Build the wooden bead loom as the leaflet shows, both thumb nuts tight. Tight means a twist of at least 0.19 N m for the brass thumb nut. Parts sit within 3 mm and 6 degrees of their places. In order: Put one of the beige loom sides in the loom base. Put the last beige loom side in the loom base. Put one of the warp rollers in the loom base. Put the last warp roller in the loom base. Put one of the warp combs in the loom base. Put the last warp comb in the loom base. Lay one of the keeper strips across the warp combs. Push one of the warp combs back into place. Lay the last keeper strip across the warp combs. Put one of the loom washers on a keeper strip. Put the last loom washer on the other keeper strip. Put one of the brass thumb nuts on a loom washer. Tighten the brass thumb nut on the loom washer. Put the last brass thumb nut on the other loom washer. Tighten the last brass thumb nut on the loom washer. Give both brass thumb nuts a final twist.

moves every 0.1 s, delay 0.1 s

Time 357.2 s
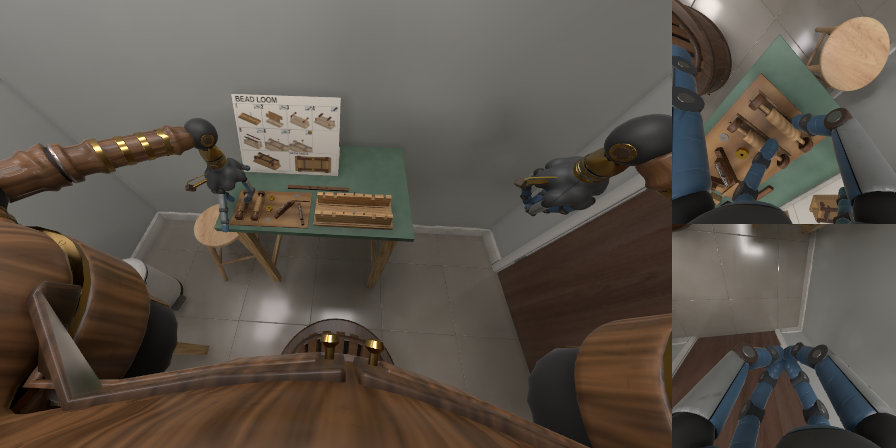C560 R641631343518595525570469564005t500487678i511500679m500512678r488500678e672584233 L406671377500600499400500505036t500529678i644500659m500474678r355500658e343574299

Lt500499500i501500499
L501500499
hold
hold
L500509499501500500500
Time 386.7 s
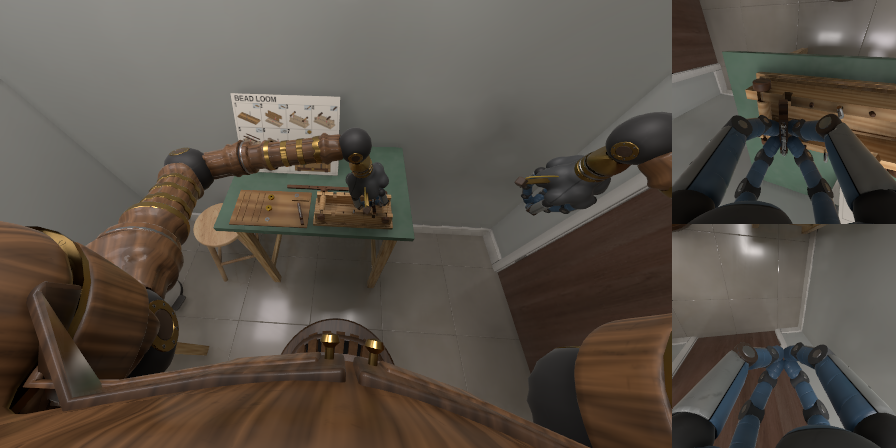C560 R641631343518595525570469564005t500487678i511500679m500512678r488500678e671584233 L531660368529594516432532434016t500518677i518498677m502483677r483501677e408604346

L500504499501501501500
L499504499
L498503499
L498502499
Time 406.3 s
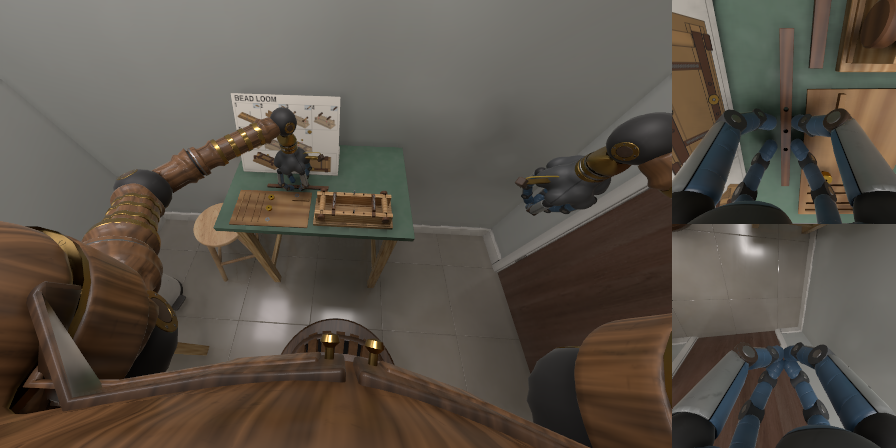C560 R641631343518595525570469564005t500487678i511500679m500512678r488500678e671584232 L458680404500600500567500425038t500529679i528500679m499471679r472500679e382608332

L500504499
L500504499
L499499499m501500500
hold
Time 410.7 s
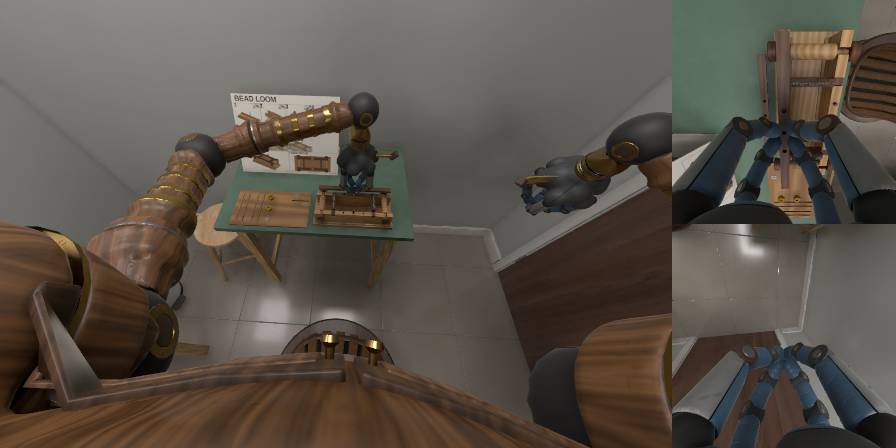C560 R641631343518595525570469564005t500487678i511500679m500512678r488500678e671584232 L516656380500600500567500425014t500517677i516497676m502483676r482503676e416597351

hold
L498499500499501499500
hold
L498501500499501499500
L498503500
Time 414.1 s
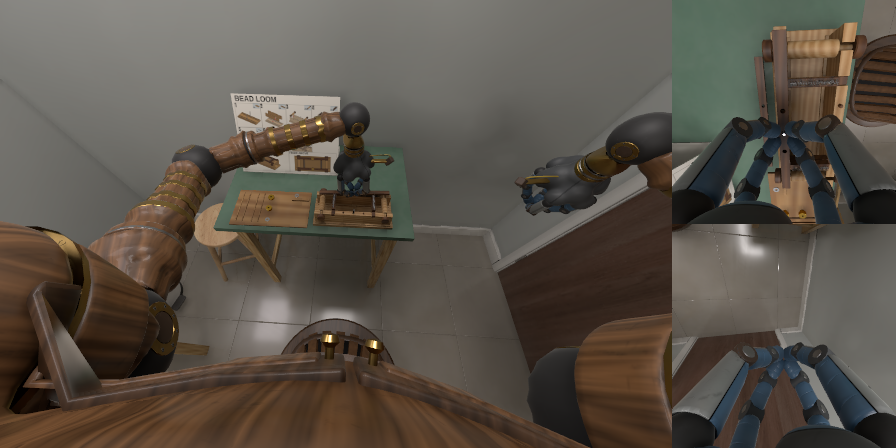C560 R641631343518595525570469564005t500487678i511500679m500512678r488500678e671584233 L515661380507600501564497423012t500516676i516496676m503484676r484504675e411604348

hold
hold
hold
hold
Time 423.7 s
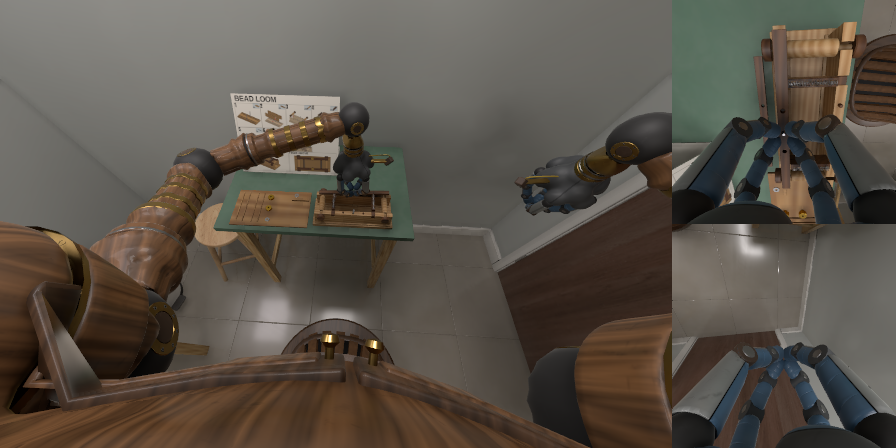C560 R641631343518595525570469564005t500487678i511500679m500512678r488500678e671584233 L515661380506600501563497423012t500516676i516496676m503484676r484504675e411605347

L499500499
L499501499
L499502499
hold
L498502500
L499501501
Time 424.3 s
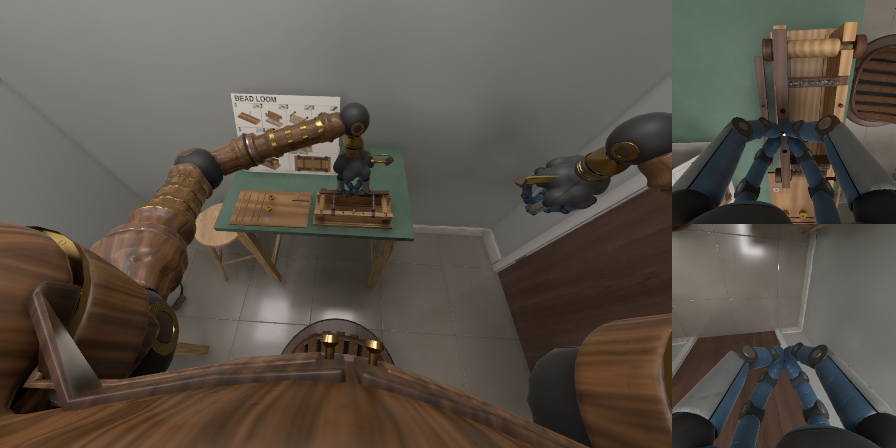C560 R641631343518595525570469564005t500487678i511500679m500512678r488500678e671584233 L515661380506600501564497423012t500516676i516496676m503484676r484504675e412605347

L500500500
L500500500
L500499500
hold
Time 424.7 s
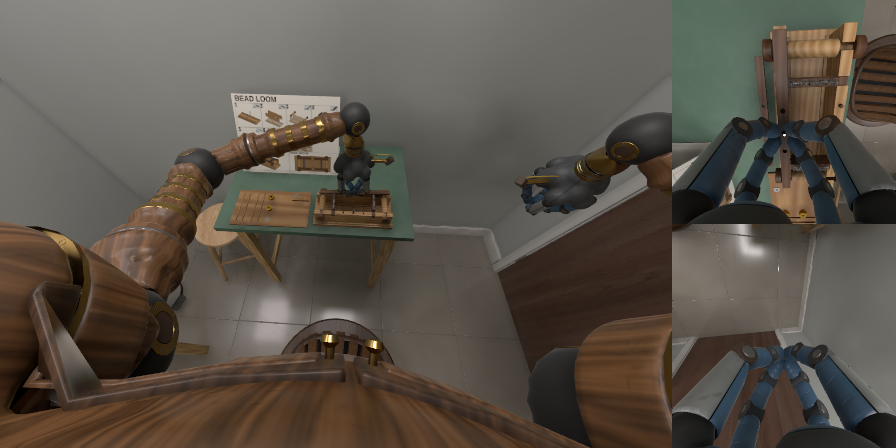C560 R641631343518595525570469564005t500487678i511500679m500512678r488500678e671584233 L515661380506600501564497423012t500516676i516496676m503484676r484504675e412605347

L499500499
L499501499
hold
L499502499
hold
L500502499
L499501498
hold
L499500498
L499499499
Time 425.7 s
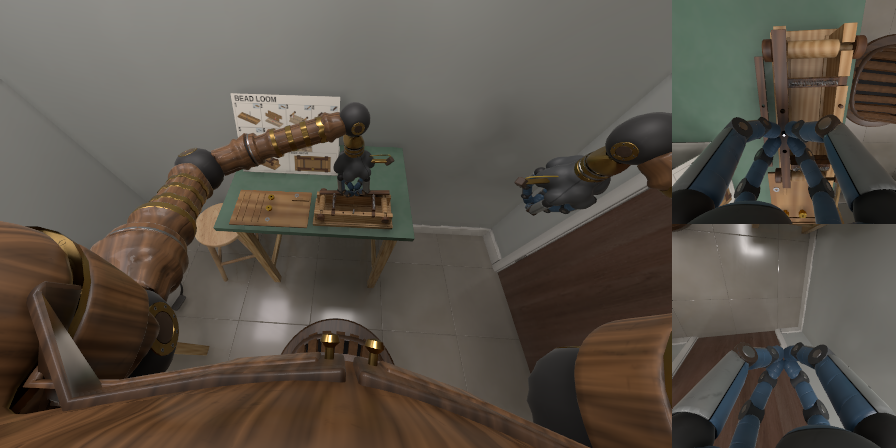C560 R641631343518595525570469564005t500487678i511500679m500512678r488500678e671584232 L515661380506600501564497423012t500516676i516496676m503484676r484504675e412605347

L499499498
L498498498
L498498499
L499499500
L499501499
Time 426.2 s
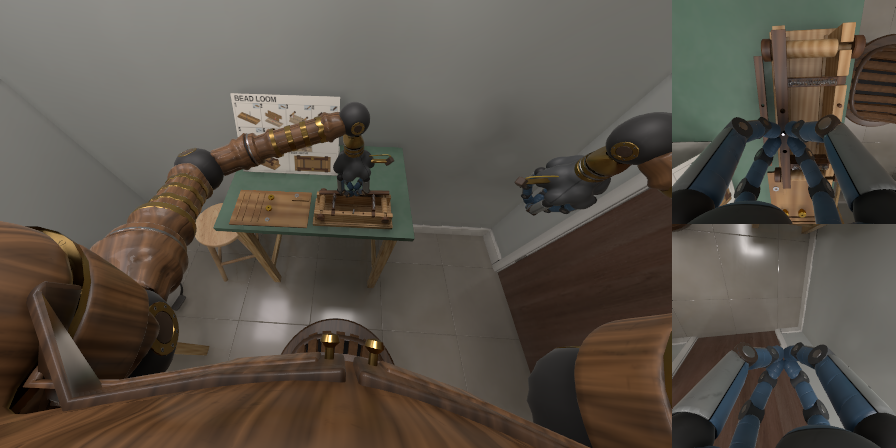C560 R641631343518595525570469564005t500487678i511500679m500512678r488500678e671584232 L515661380506600501564497423012t500516676i516496676m503484676r484504675e412605347

L499502499
L499502499
hold
L499502500
L499501500
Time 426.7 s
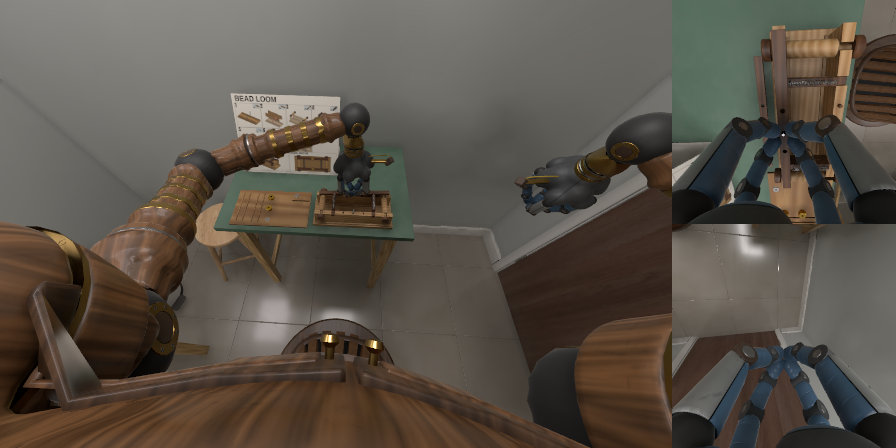C560 R641631343518595525570469564005t500487678i511500679m500512678r488500678e671584233 L515661380506600501564497423012t500516676i516496676m503484676r484504675e412606347

L499500500
hold
L499498499
L499499499
L499499500
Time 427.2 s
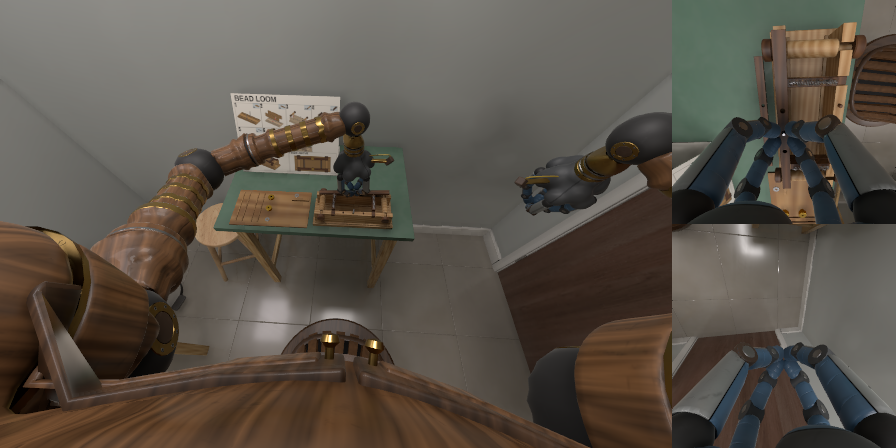C560 R641631343518595525570469564005t500487678i511500679m500512678r488500678e671584232 L515661380506600501564497423012t500516676i516496676m503484676r484504675e412606347

L499498500
hold
L499500499
L499501499
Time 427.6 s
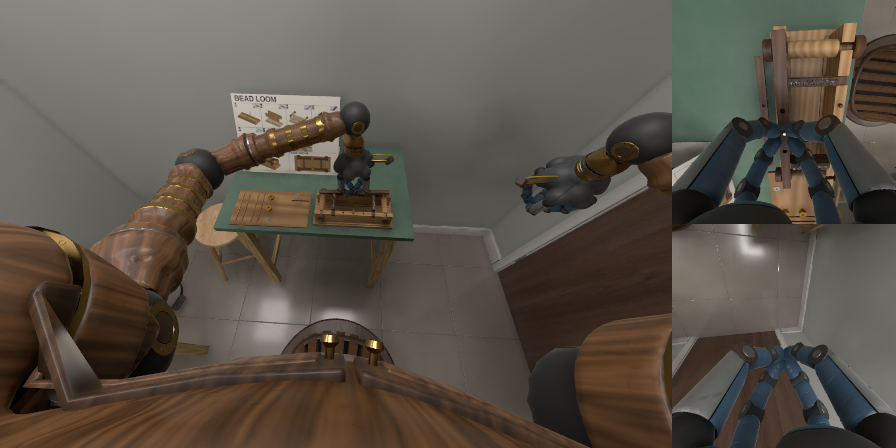C560 R641631343518595525570469564005t500487678i511500679m500512678r488500678e671584232 L515661380506600501564497423012t500516676i516496676m503484676r484504675e412606347

L499502499
L499502499
L499503499
L499502499
L499501499
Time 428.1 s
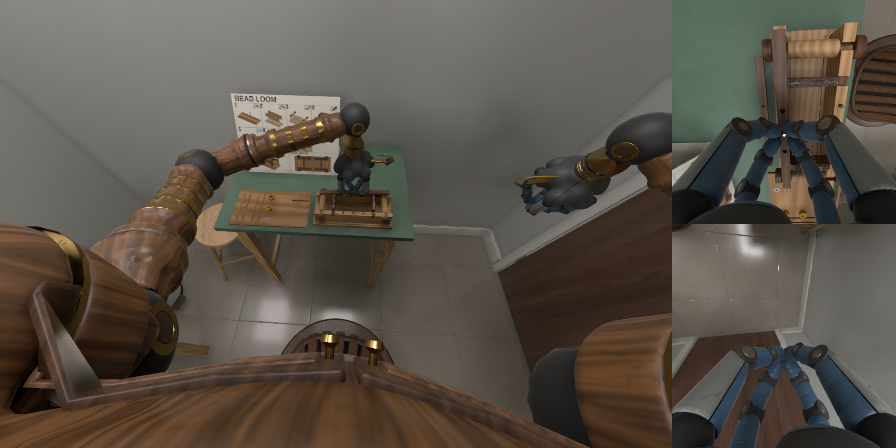C560 R641631343518595525570469564005t500487678i511500679m500512678r488500678e671584233 L515661380506600501564497423012t500516676i516496676m503484676r484504675e412606347

L499500499
hold
L499499499
L500499498
hold
L499498499
hold
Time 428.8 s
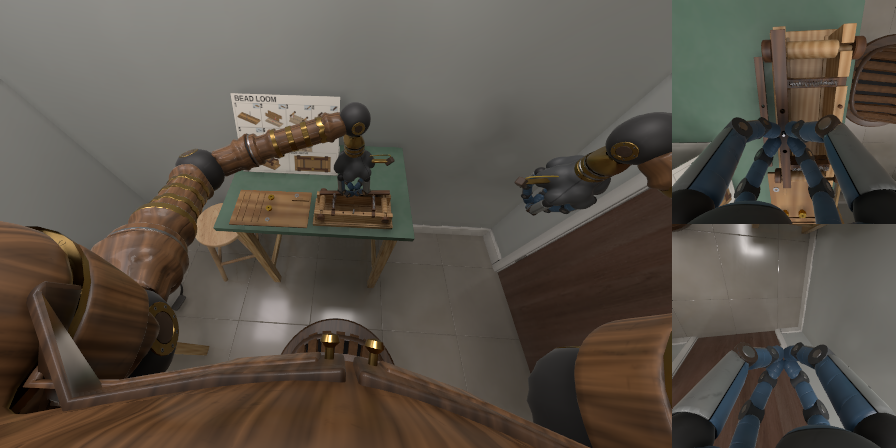C560 R641631343518595525570469564005t500487678i511500679m500512678r488500678e671584232 L515661380506600501564497423012t500516676i516496676m503484676r484504675e412606347

L499499499
L499501499
L499502499
L499502499
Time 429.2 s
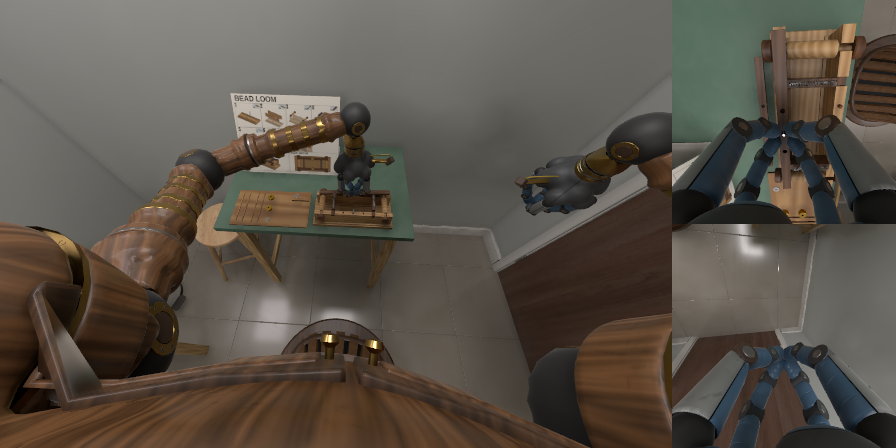C560 R641631343518595525570469564005t500487678i511500679m500512678r488500678e671584232 L515661380506600501564497423012t500516676i516496676m503484676r484504676e412606347

hold
L499502500
L499501500
L498500499
hold
L499499499
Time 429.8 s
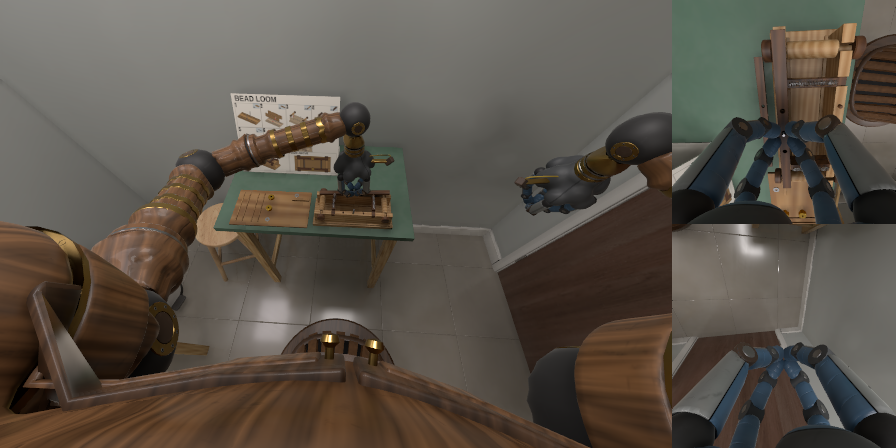C560 R641631343518595525570469564005t500487678i511500679m500512678r488500678e671584233 L515661380506600501564497423012t500516676i516496676m503484676r484504675e412606347

hold
L498499498
L497497499
L498498499
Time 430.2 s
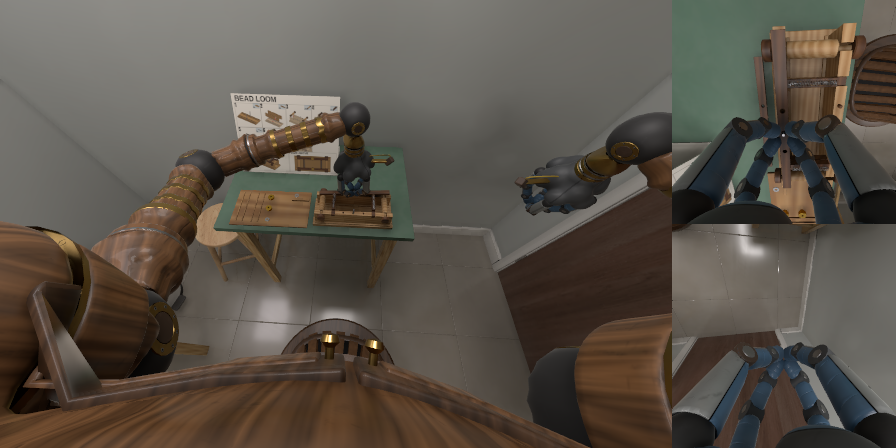C560 R641631343518595525570469564005t500487678i511500679m500512678r488500678e671584232 L515661380506600501564497423012t500516676i516496676m503484676r484504675e412606347

hold
L499501499
L499502499
L499502499
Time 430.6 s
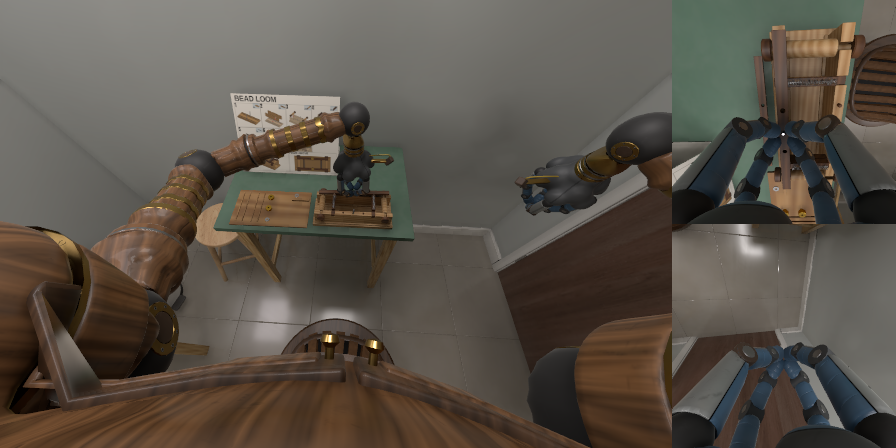C560 R641631343518595525570469564005t500487678i511500679m500512678r488500678e671584232 L515661380506600501564497423012t500516676i516496676m503484676r484504675e412606347

L499502499
L499502500
L498501500
L498500500
L499500500
L498499500
L498498500
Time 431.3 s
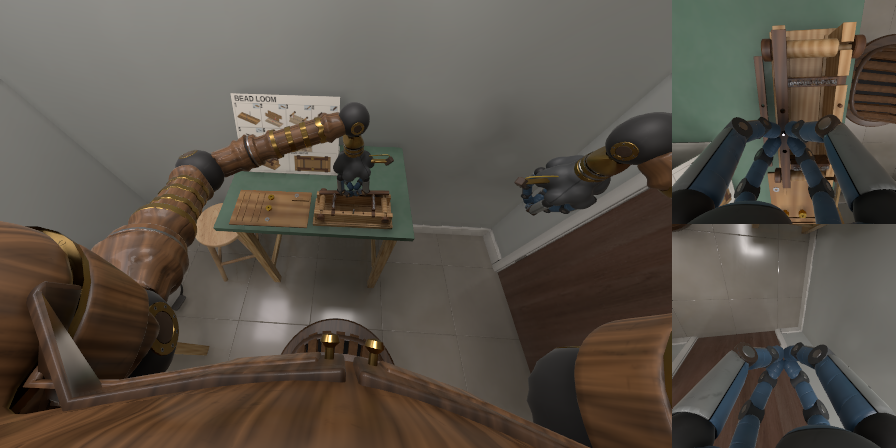C560 R641631343518595525570469564005t500487678i511500679m500512678r488500678e671584233 L515661380506600501564497423012t500516676i516496676m503484676r484504675e412606347

hold
hold
hold
L499498500500500501500
L499498500500500502500
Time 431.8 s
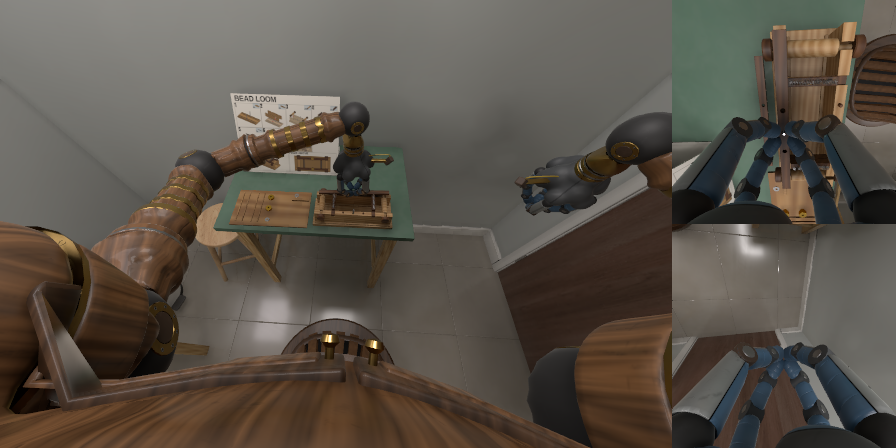C560 R640631343518595525570469564005t500487678i511500679m500512678r488500678e671584232 L515661380506600501564497423012t500516676i516496676m503484676r484504675e412606347

L499498500501500502500
L499497500501500502500
L499497500501500502500
L499498500501500502500
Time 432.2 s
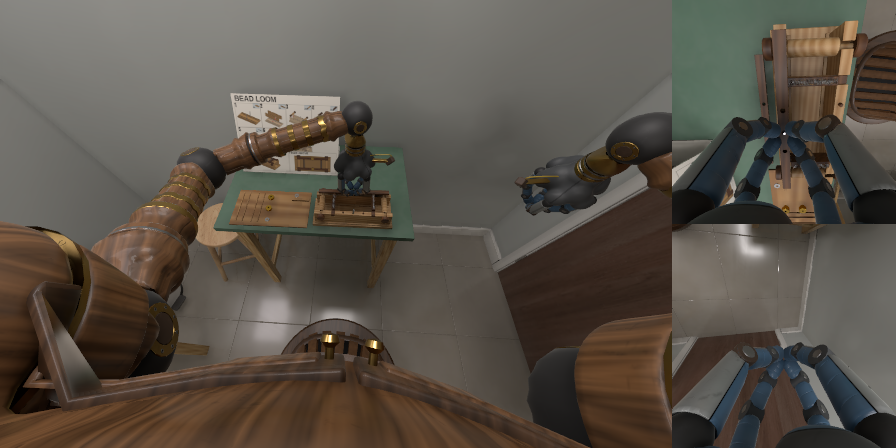C560 R641631343518595525570469564005t500487678i511500679m500512678r488500678e671584233 L515660380503600502564500423012t500516676i516496676m503484676r484504675e414605348

L499500500500500502500
L499503500
L499505499
L499506499
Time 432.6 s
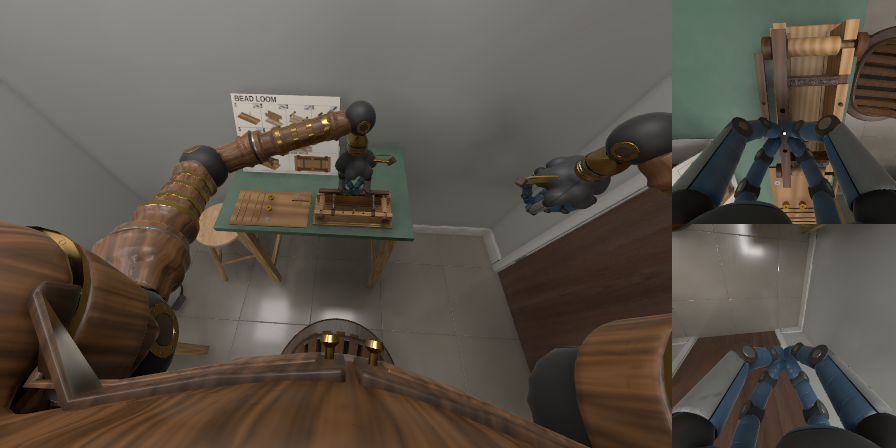C560 R640631343518595525570469564005t500487678i511500679m500512678r488500678e671584233 L515661380501600502564501423012t500516676i516496676m503484676r484504676e415605349

L499499499
hold
hold
hold
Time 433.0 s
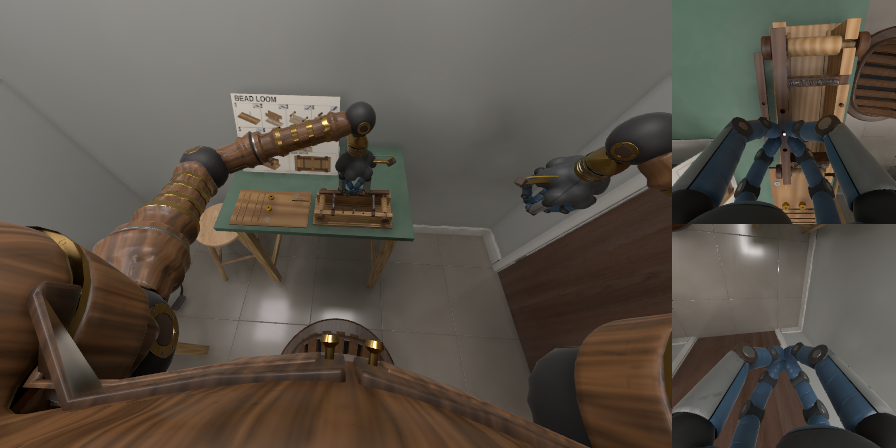C560 R640631343518595525570469564005t500487678i511500679m500512678r488500678e671584233 L515661380501600502564501423012t500516676i516496676m503484676r484504676e415605348

hold
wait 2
L499499500501500501500
L499498500501500502500
L499498500501501502500
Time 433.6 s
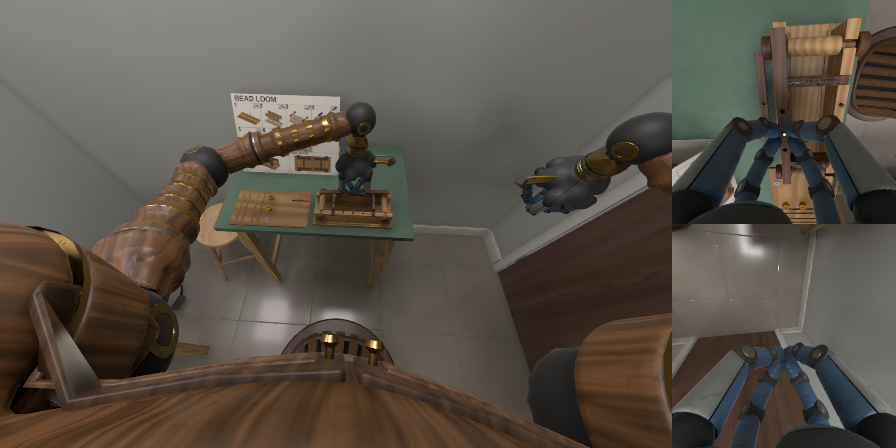C560 R641631343518595525570469564005t500487678i511500679m500512678r488500678e671584233 L515661380500600502563502423012t500516676i516496676m503484676r484504676e416604349

L499497500500501502500
L499497500500500503500
L500498500501500503500
L499500500
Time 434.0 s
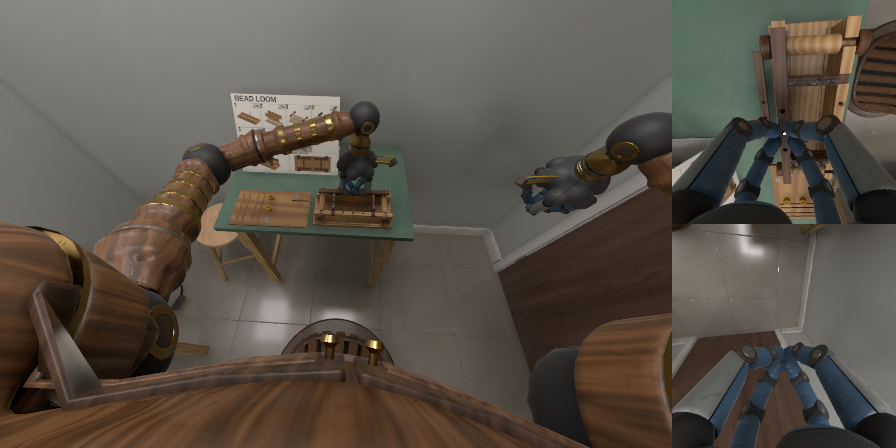C560 R641631343518595525570469564005t500487678i511500679m500512678r488500678e671584232 L515660380496600502563504422012t500516676i516496676m502484676r484504676e418603350

L499502500
L499505500
L499506500
L499499500
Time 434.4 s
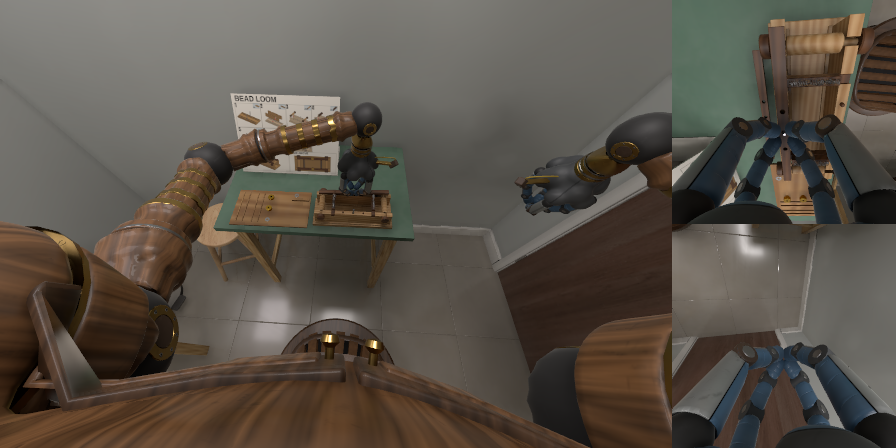C560 R641631343518595525570469564005t500487678i511500679m500512678r488500678e671584233 L515661381495600503563505422012t500516676i516496676m502484676r484504676e418603350

hold
hold
hold
hold
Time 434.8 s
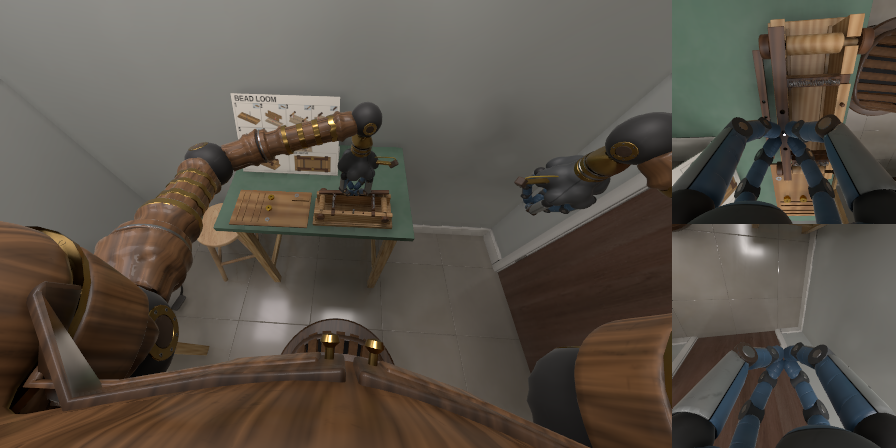C560 R640631343518595525570469564005t500487678i511500679m500512678r488500678e671584233 L515661380495600503563505422012t500516676i516496676m502484676r484504676e418603350

hold
hold
L499501500
hold
hold
hold
L499502499
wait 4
L499501499
L498500499
hold
L499499499
L499498500
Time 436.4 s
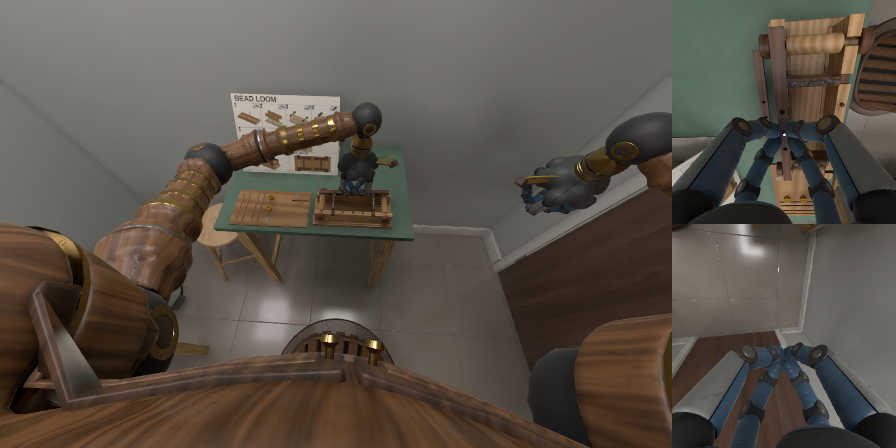C560 R640631343518595525570469564005t500487678i511500679m500512678r488500678e671584233 L515661380495600503563505422012t500516676i516496676m502484676r484504676e418603350

L498499501
L498501500
L499502500
L499502500
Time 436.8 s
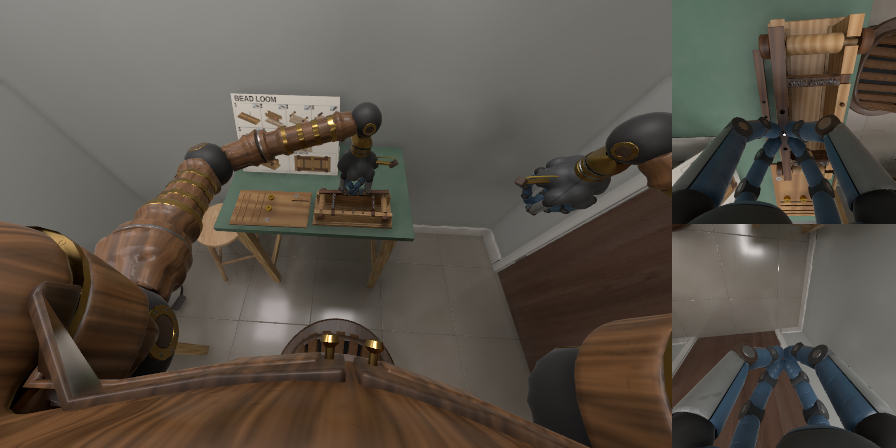C560 R641631343518595525570469564005t500487678i511500679m500512678r488500678e671584233 L515661381495600503563505422012t500516676i516496676m502484676r484504676e418603350

hold
L499503499
L499502499
hold
L500501500
L500500499
L500500499
L501499499
L501498498
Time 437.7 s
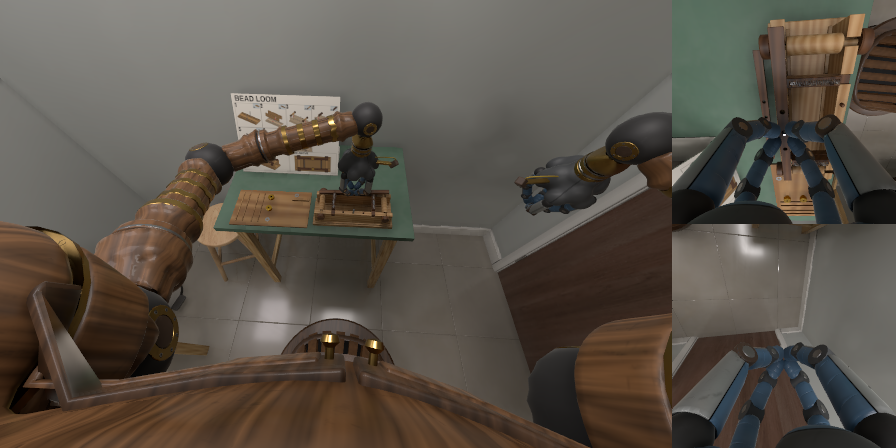C560 R641631343518595525570469564005t500487678i511500679m500512678r488500678e671584233 L515661381495600503563505422012t500516676i516496676m502484676r484504676e419603350

L499499497
L498498497
hold
L498499499
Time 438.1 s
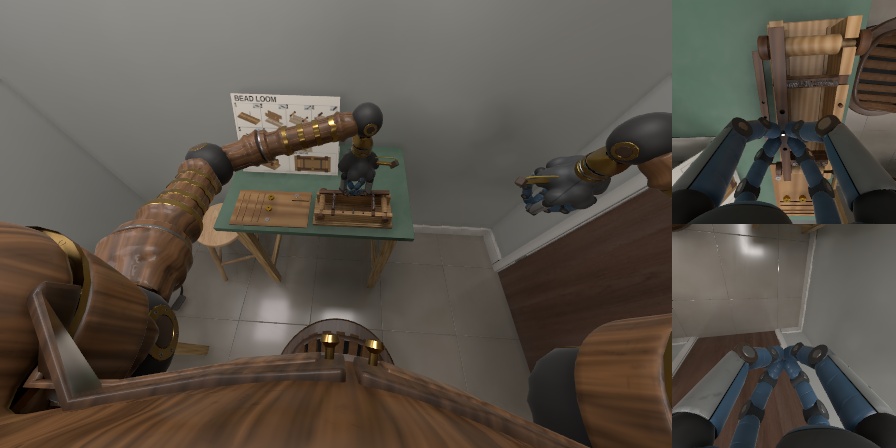C560 R641631343518595525570469564005t500487678i511500679m500512678r488500678e671584232 L515660380495600503563505422012t500515676i516496676m502484676r484504676e419603350

L498501499
L499502499
L499502499
L499502499
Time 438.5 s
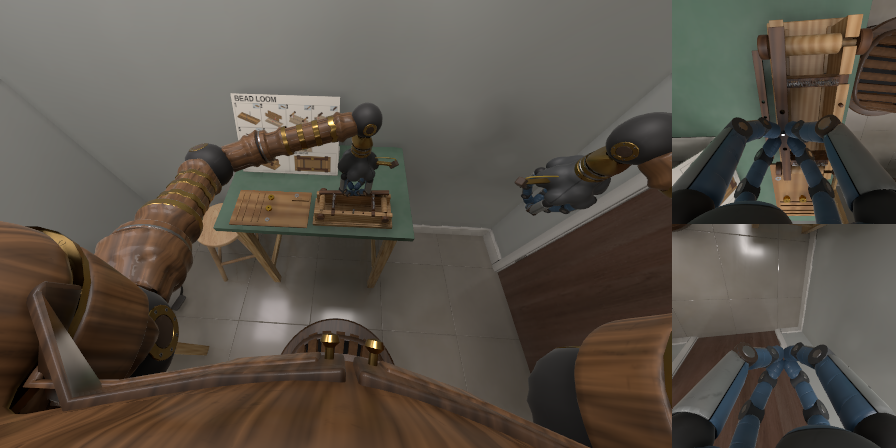C560 R641631343518595525570469564005t500487678i511500679m500512678r488500678e671584233 L515661380495600503563505422012t500515676i516496676m502483676r484504676e419604350

L498502499
L497501499
L497500500
hold
L497498501
L496499501
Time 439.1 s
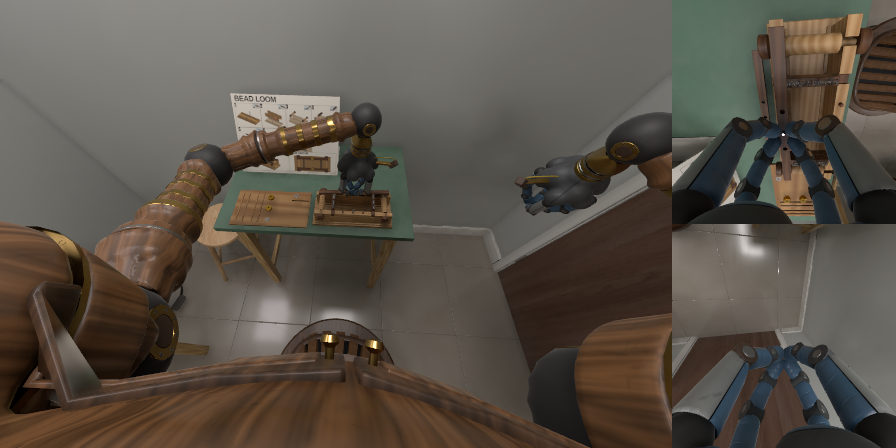C560 R640631343518595525570469564005t500487678i511500679m500512678r488500678e671584233 L515661380496600503563505422012t500516676i516496676m503484676r484504675e418604349

L497500500
L499501499
L499502499
L498502499
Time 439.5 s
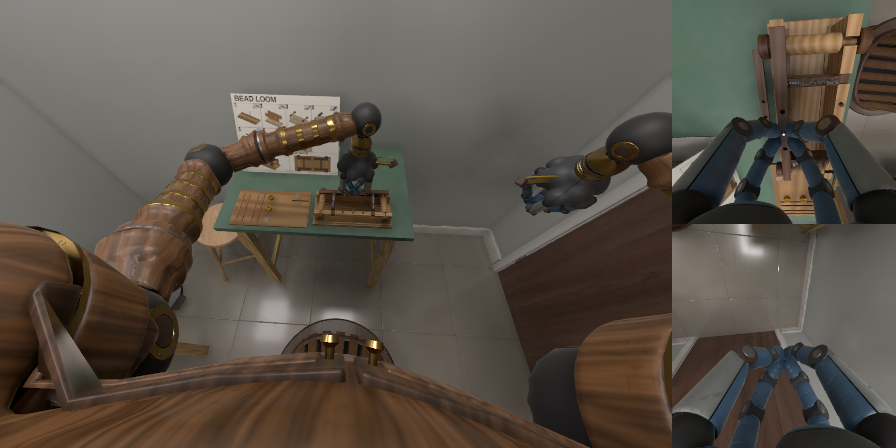C560 R640631343518595525570469564005t500487678i511500679m500512678r488500678e671584233 L515661380496600503563505422012t500516676i516496676m503484676r484504675e418604349

L498503499
L498502500
L499501502
hold
L499499501
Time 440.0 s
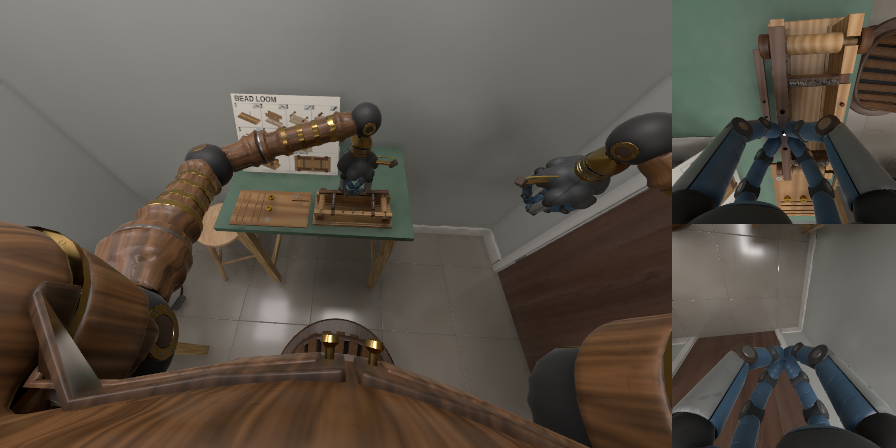C560 R640631343518595525570469564005t500487678i511500679m500512678r488500678e671584233 L515661381495600503563505422012t500516676i516496676m503484676r484504675e418604350

L499499500
hold
L499500499
L499501499
hold
L500502500
hold
L501501500
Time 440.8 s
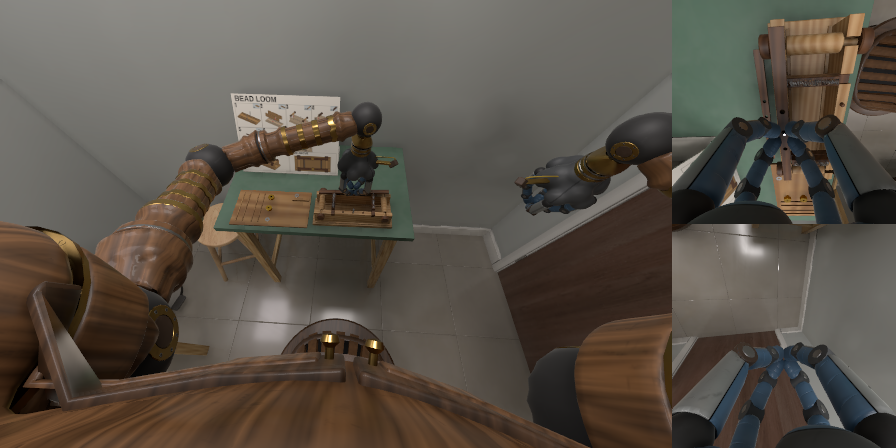C560 R641631343518595525570469564005t500487678i511500679m500512678r488500678e671584233 L515661381495600503563505422012t500516676i516496676m502484676r484504675e419604350

L500500499
hold
L499501499
L499502499
hold
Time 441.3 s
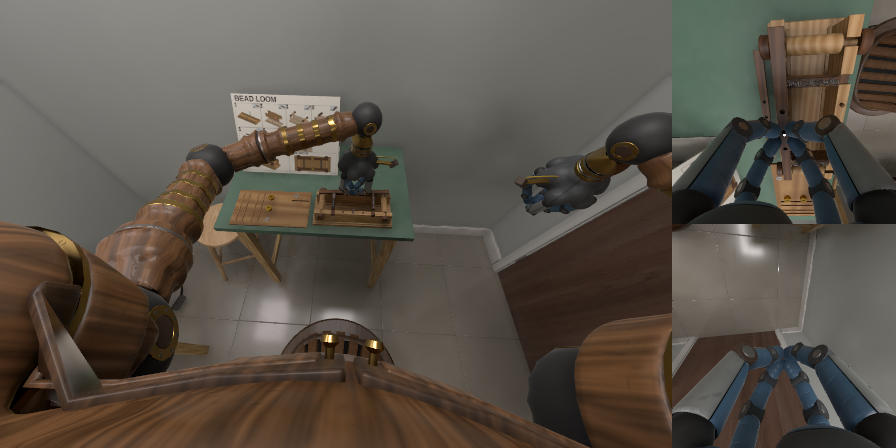C560 R641631343518595525570469564005t500487678i511500679m500512678r488500678e671584233 L515661381495600503563505422012t500516676i516496676m502484676r484504675e419604350

L500502499
L501501498
L502501498
L501500498
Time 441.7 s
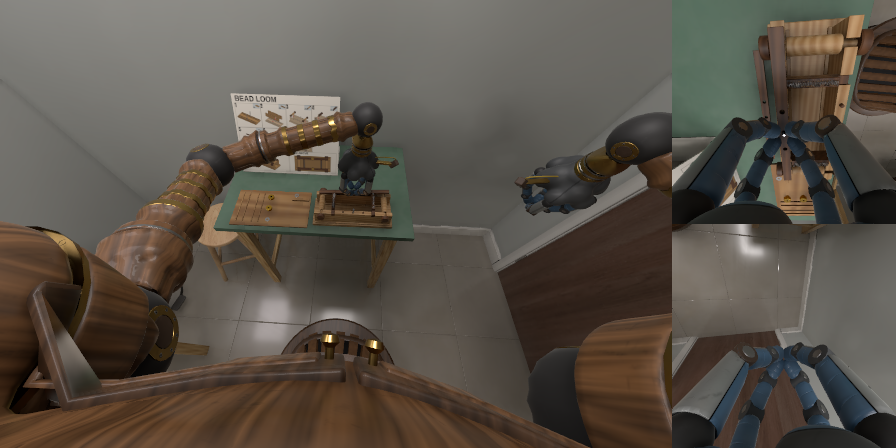C560 R641631343518595525570469564005t500487678i511500679m500512678r488500678e671584233 L515661381495600503563505422012t500515676i516495676m502483676r484504675e419604350

L500499497500500500500
hold
L499500498
L499501499
L499502499
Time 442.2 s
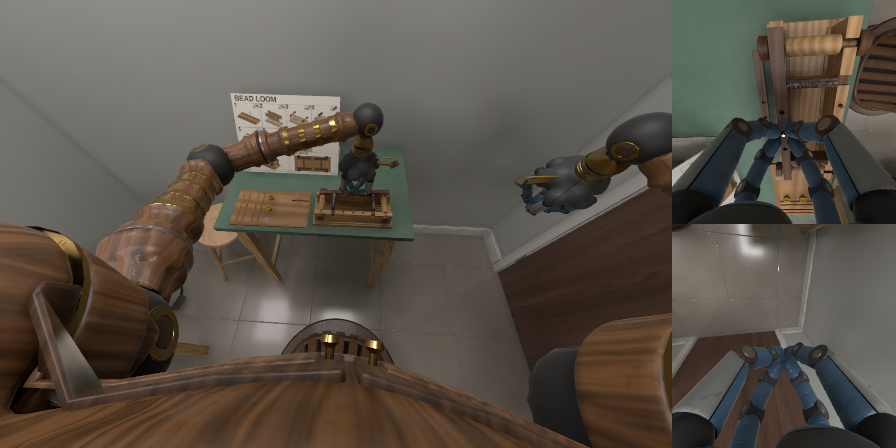C560 R641631343518595525570469564005t500487678i511500679m500512678r488500678e671584232 L515661380495600503563506422012t500515676i516495676m502483676r484504675e419604349

hold
L500502498
L500501498
L499500498
L499501498
hold
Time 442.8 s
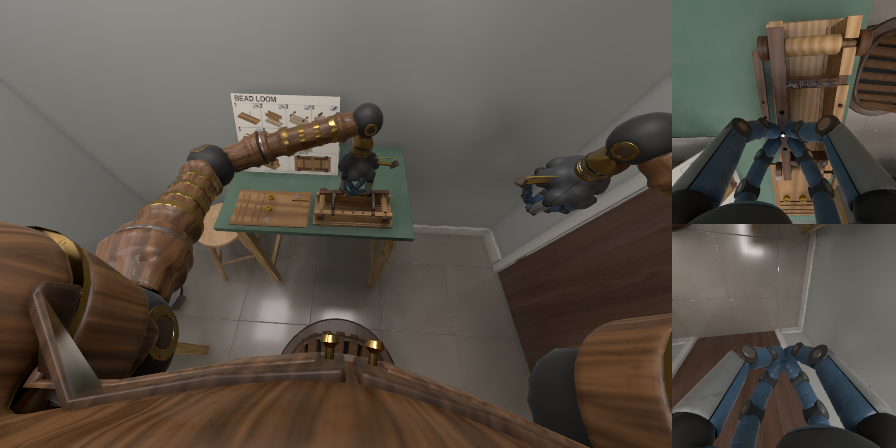C560 R641631343518595525570469564005t500487678i511500679m500512678r488500678e671584233 L515661380495600503563506422012t500515676i516495676m503483676r484504675e419604349

L498502499
hold
L499503499
L498502499
L497501498
L498501499
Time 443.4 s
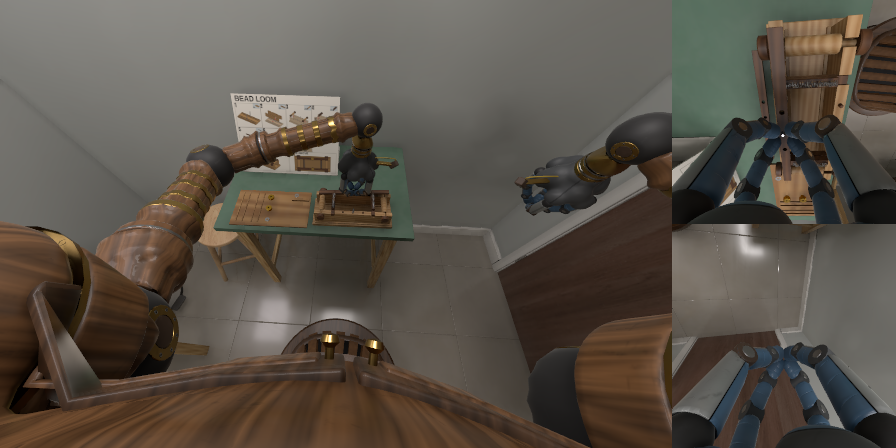C560 R640631343518595525570469564005t500487678i511500679m500512678r488500678e671584233 L515661380495600503563505422012t500515676i516495676m503483676r484504675e419605349

L499501499
hold
L499502499
hold
L498502499
L498501499
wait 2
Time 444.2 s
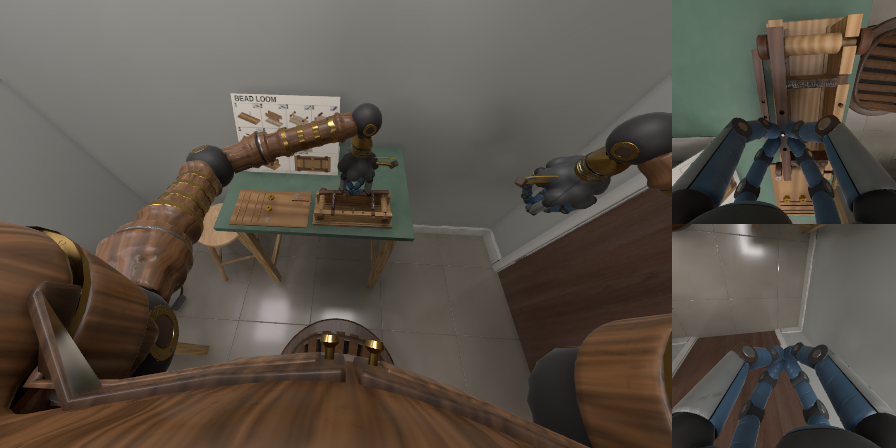C560 R640631343518595525570469564005t500487678i511500679m500512678r488500678e671584233 L515661380495600503563505422012t500515676i516495676m503483676r484504675e419605349

hold
L498502500
hold
L497501500
L498500500
L498501500
hold
L499502500
L499503500
L498503500
L498501501
L499501501
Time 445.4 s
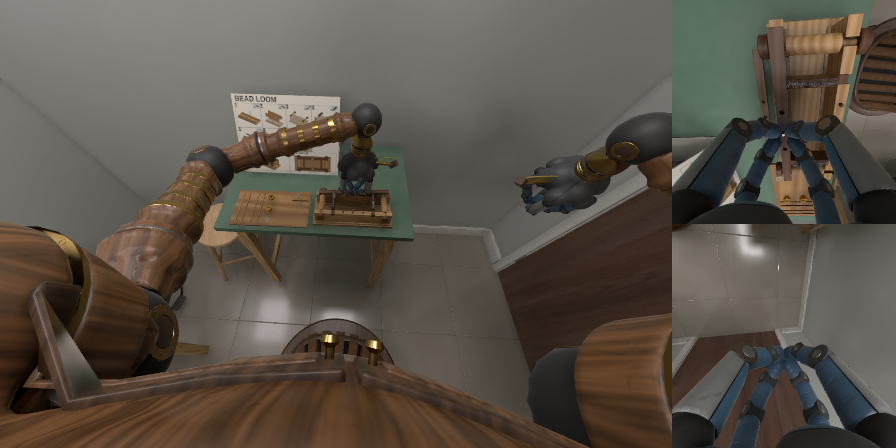C560 R641631343518595525570469564005t500487678i511500679m500512678r488500678e671584233 L515661381495600503563505422012t500515676i516495676m503483676r484504675e419605349

L499501500
hold
L499502499
hold
L499502500
L500500501
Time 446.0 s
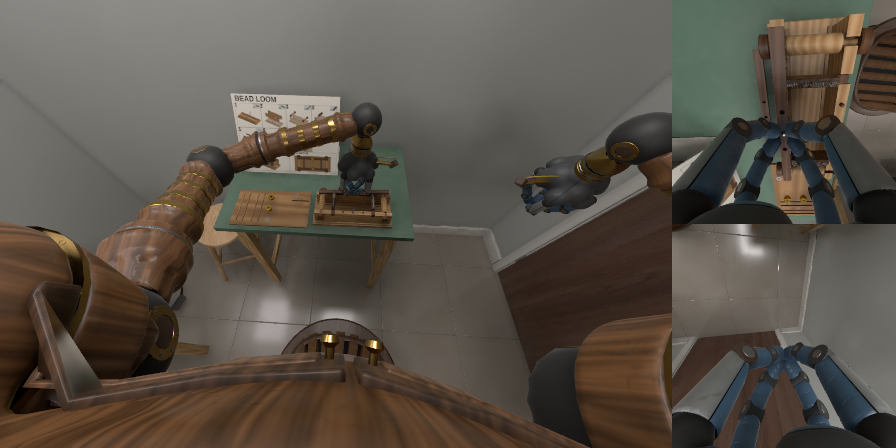C560 R641631343518595525570469564005t500487678i511500679m500512678r488500678e671584233 L515661381495600503563505422012t500515676i516495676m503483676r484504675e419605349

hold
L500500500
L500499499
hold
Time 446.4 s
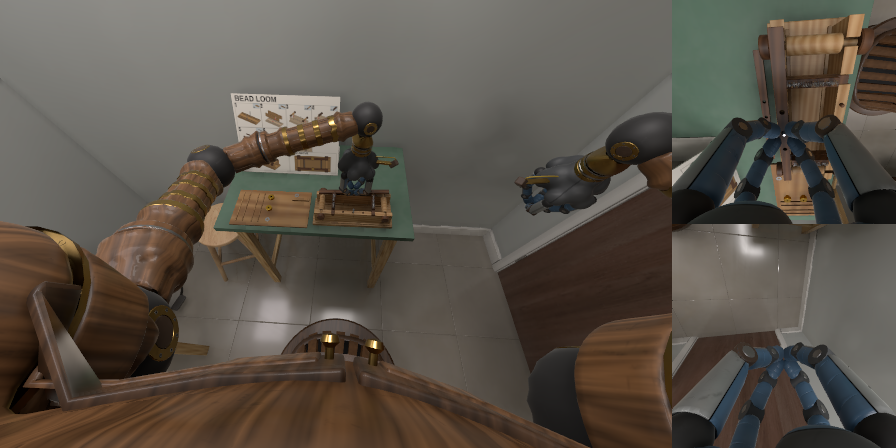C560 R641631343518595525570469564005t500487678i511500679m500512678r488500678e671584233 L515661381495600503563505422012t500515676i516495676m503483676r484504675e419605349

L499500500
L499501499
L499502499
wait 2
L499501498
L498500498
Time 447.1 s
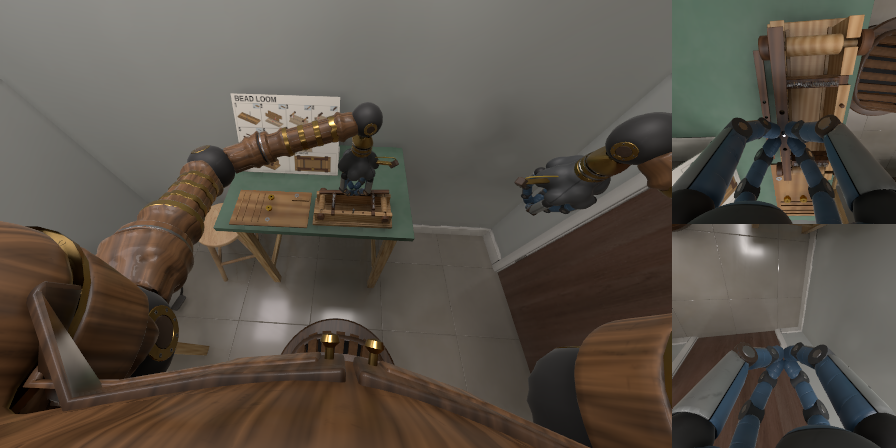C560 R641631343518595525570469564005t500487678i511500679m500512678r488500678e671584233 L515661381495600503563505422012t500515676i516495676m503483676r484504675e419605349

hold
L499499498
hold
L499500499
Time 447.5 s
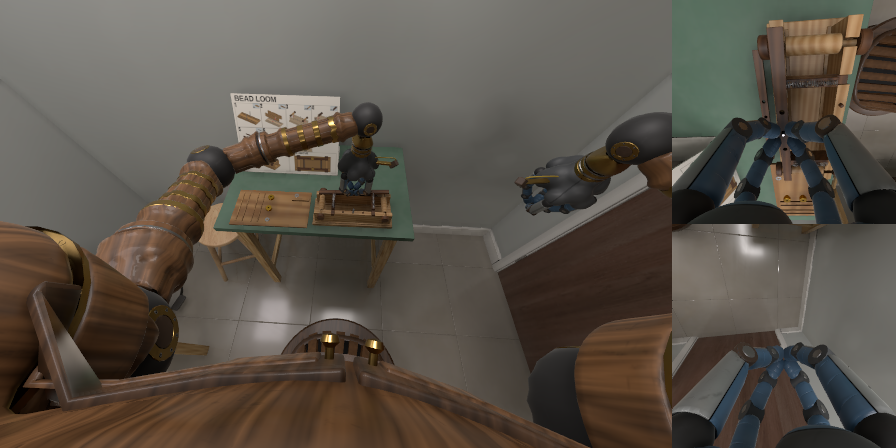C560 R640631343518595525570469564005t500487678i511500679m500512678r488500678e671584232 L515661380495600503563505422012t500515676i516495676m503483676r484504675e419605349

L498501500
hold
L499502499
L499502500
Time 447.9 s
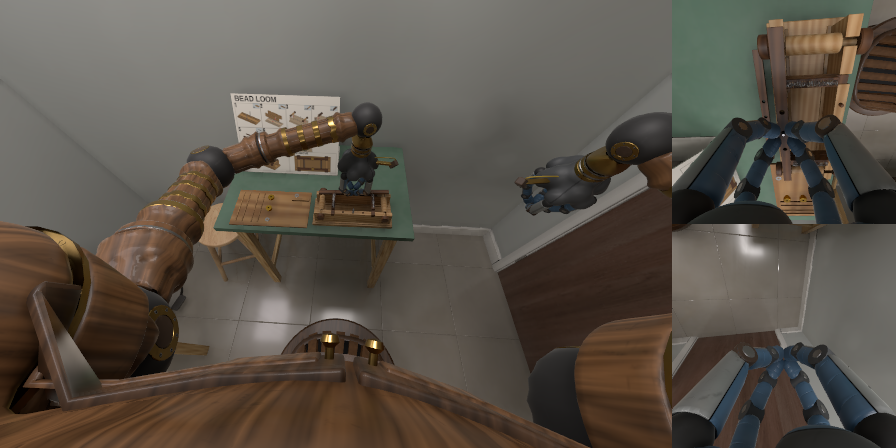C560 R641631343518595525570469564005t500487678i511500679m500512678r488500678e671584233 L515661380495600503563505422012t500515676i516495676m503483676r484504675e419605349

L499500500
L499500499
hold
L499498499
hold
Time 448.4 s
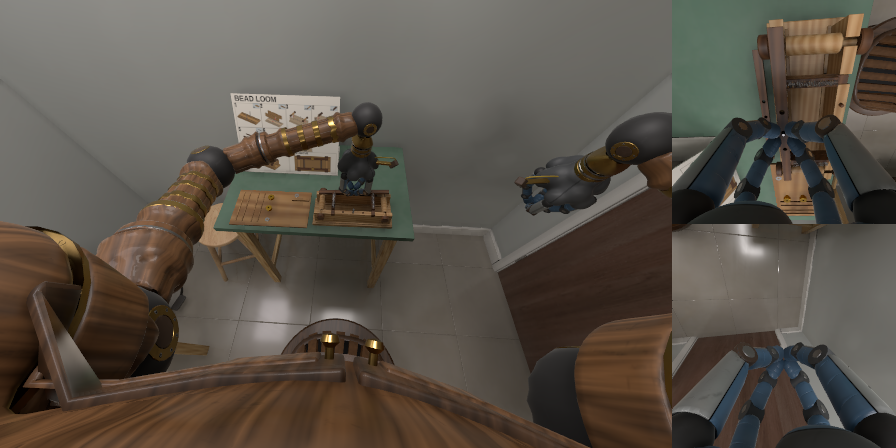C560 R640631343518595525570469564005t500487678i511500679m500512678r488500678e671584232 L515661380495600503563505422012t500515676i516495676m503483676r484504675e419605349

hold
hold
L499499500
hold
L499501499
